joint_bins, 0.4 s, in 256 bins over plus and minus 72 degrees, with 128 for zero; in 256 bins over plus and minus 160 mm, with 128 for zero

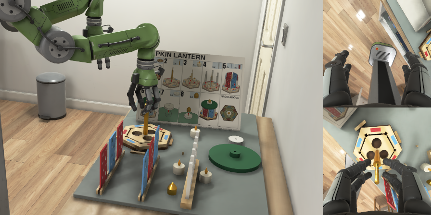R joints -3 -41 73 65 139 120 -147, 396 -183 143, 0 0 -100, 31 -95 0, 26, tips 18 -21 147, 18 21 147, -18 21 146, -18 -22 146. L joints -6 -54 78 85 125 142 -128, 346 171 221, 0 0 -100, 20 -98 0, 126, tips 18 74 147, 18 -74 147, -18 -74 147, -18 74 147. Torso joints 835. Base. Camera -198 -1298 657, 48 80 -37, 87 -49 7

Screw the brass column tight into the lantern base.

128 128 128 128 128 128 128 26 128 131 128 128 126 128 128 127 128 128 130 128 128 128 128 128 128 128 128 255 128 128 128 128 128 128 128 128 128 128 128 128 128 128 128 128
